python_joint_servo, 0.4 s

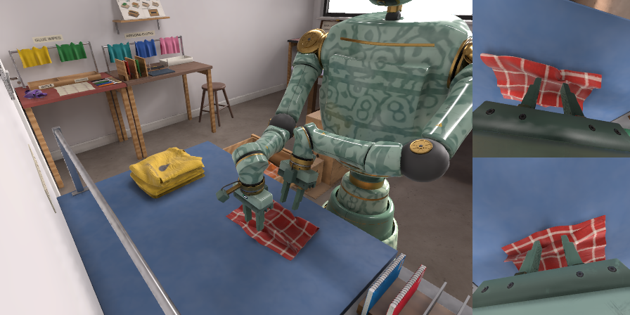R joints 49 -7 -24 61 143 133 -20, 545 -76 817, -5 0 -100, -6 -100 0, 39. L joints 71 3 -98 95 77 -102 126, 405 -61 815, 29 -2 -96, 5 100 0, 38. Torso joints 324. Base. Camera 971 353 1376, -57 -66 -50, -74 67 -4
right.servo_j([0.863, -0.122, -0.417, 1.071, 2.501, 2.322, -0.355])
right.gripper.move(0.039)
left.servo_j([1.235, 0.050, -1.707, 1.657, 1.349, -1.788, 2.198])
left.gripper.move(0.038)
torso.move(0.324)
base.move(0.000, 0.000, 0.000)

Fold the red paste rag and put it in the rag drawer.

right.servo_j([0.862, -0.129, -0.420, 1.066, 2.505, 2.311, -0.364])
left.servo_j([1.227, 0.044, -1.706, 1.653, 1.335, -1.782, 2.222])
